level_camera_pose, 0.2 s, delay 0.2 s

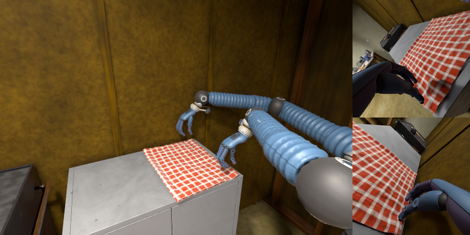R 63 475 1054, 1 100 0, -96 1 -27, 34, tips 15 17 144, 23 66 142, 6 66 142, -11 67 137. L 237 480 735, 1 100 0, 97 -1 23, 34, tips 15 -17 144, 23 -66 142, 6 -66 142, -11 -67 138. Camera 1455, 0 33 94, 100 1 0
R516619513501600500404501473034t500500500i500500500m500500500r500500500 L559620434501600500597499523034t500500500i500500500m500500500r500500500

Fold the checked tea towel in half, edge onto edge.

R517619514502600500404502473034 L561620434501600500597499523034
